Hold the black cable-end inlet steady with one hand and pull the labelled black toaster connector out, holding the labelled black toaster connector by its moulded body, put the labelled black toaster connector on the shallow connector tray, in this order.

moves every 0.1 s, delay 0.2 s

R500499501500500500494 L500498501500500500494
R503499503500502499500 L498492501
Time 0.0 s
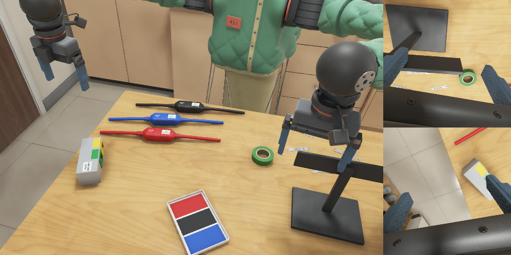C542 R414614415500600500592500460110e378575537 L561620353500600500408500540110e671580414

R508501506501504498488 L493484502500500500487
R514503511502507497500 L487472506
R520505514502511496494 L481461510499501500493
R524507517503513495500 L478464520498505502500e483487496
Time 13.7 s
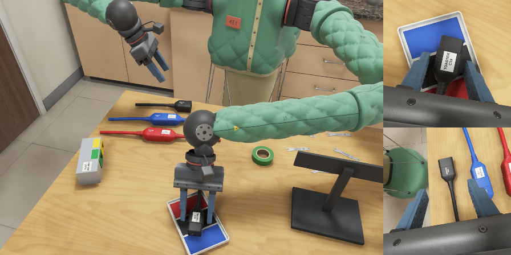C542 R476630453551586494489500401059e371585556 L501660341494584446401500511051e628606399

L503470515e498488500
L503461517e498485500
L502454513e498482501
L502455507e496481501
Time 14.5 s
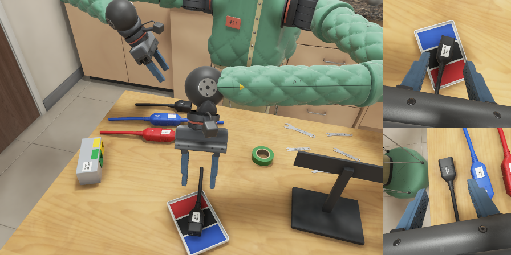C542 R476630453551586494489500401059e371585556 L502636349494584446401500511051e630593400

hold
hold
hold
hold
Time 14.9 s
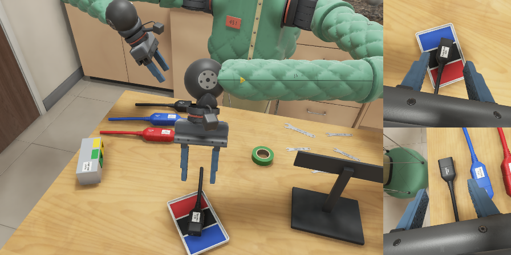C542 R476630453551586494489500401059e371585556 L502633349494584446401500511051e630592400

hold
hold
hold
hold
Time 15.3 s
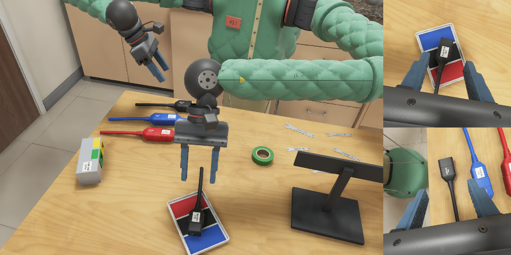C542 R476630453551586494489500401059e371585556 L502633349494584446401500511051e630592400

hold
hold
hold
hold
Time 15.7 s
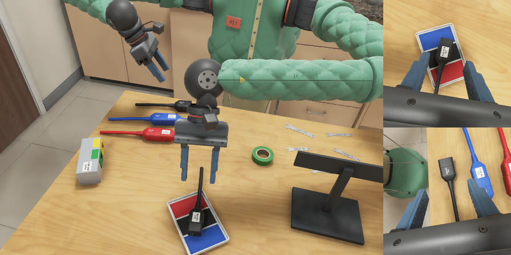C542 R476630453551586494489500401059e371585556 L502633349494584446401500511051e630592400

done
